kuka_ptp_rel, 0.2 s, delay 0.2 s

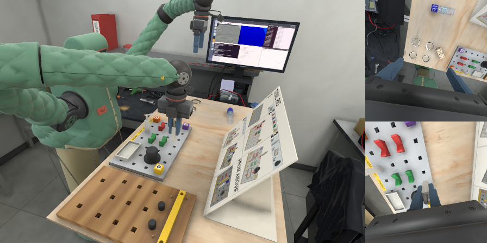R joints -25 134 40 112 128 -82 -43, 653 -297 1184, 0 -1 -100, 100 -5 0, 15. L joints 151 32 -116 94 -40 98 -126, 633 111 1401, 0 0 -100, 0 -100 0, 110. Torso joints 553. Base. Camera 817 -861 1581, -20 83 -52, 96 27 6

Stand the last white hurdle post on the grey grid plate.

R: PTP_REL {A1 -2.47, A2 0.36, A3 2.13, A4 0.94, A5 -1.23, A6 0.87, A7 2.45}
R: GRIP(7.1)
L: PTP_REL {A1 0.06, A2 -0.02, A3 0.03, A4 -0.07, A5 0.05, A6 0.09, A7 0.00}
SET_torso({t1 -1.0})
